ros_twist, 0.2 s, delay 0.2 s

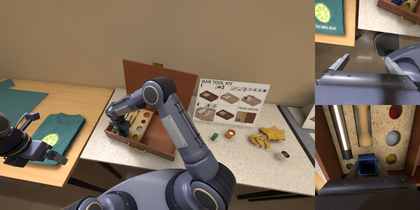R 464 102 49, 1 0 -100, -56 -83 0, 49. L 271 331 301, 0 0 -100, -34 -94 0, 110. Base. Head -14 50. Camera 47 -17 765, 62 -16 -77, -24 -97 0

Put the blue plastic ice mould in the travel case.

right_twist: {linear: {x: 0.000, y: 0.000, z: 0.000}, angular: {x: 0.00, y: 0.00, z: 0.00}}
right_gripper: {position: 0.064}
left_twist: {linear: {x: 0.000, y: 0.000, z: 0.000}, angular: {x: 0.00, y: 0.00, z: 0.00}}
left_gripper: {position: 0.110}
cmd_vel: {linear: {x: 0.000, y: 0.000}, angular: {z: 0.00}}
head: {pan: 0.00, tilt: 0.00}
